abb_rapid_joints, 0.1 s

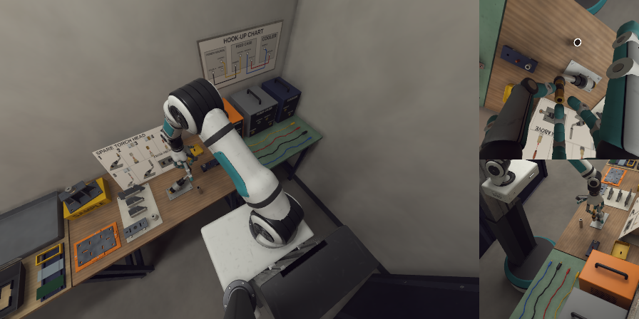R joints -19 44 98 0 38 -51, 588 180 221, 0 0 -100, 35 94 0, 30, tips 0 -22 146, 112 -36 130, 14 19 147, -13 19 147, -110 -36 131. Torso joints 892. Base. Camera 5 154 1006, 49 -27 -83, -48 -88 0
MoveAbsJ [-18.7,44.0,97.5,0.1,38.4,-50.7], vmax, fine, tool0;
g_MoveTo 29.6;
Set_thumb [0.0,-22.4,146.3];
Set_index [112.0,-36.4,130.0];
Set_middle [13.5,18.7,146.5];
Set_ring [-13.3,18.6,146.7];
Set_little [-110.2,-36.2,131.2];
Set_torso [891.7];
Set_base [0.0,0.0,0.0];

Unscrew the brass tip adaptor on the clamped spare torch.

MoveAbsJ [-18.7,44.0,97.5,0.1,38.4,-24.8], vmax, fine, tool0;
g_MoveTo 29.7;
Set_thumb [0.0,-21.7,146.5];
Set_index [112.3,-36.6,129.8];
Set_middle [13.5,18.5,146.5];
Set_ring [-13.2,18.4,146.8];
Set_little [-112.5,-36.9,129.5];
Set_base [-0.2,0.0,0.0];
